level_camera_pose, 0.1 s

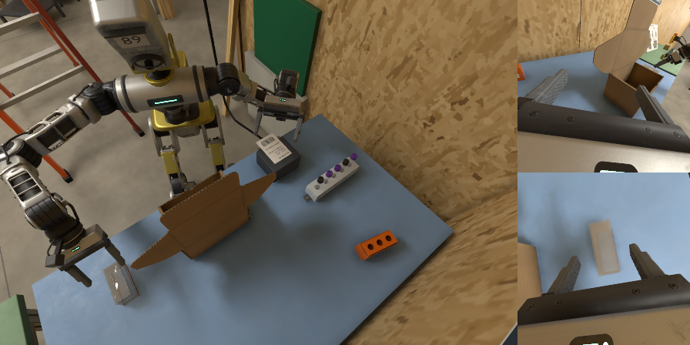R -415 706 108, 33 82 -47, -82 0 -58, 80. L 47 589 474, -23 15 -96, -97 2 23, 110. Base. Camera 1656, 0 86 50, 100 1 0
R396676277533582453418500442080 L512647368477515404403502523110 B500500500

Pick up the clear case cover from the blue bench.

R398682275
